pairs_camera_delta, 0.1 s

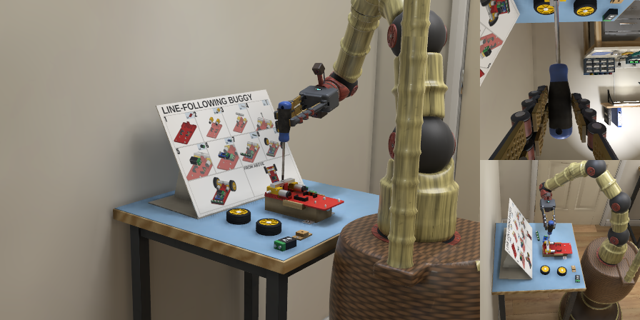R 121 -103 1683, -60 40 -69, 79 16 -59, 32. Camera 534, 1 -97 -24

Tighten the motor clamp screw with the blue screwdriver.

position x=+1 y=+3 z=-1 rotation rx=-0.2 ry=+7.9 rz=+1.4 grip=-32
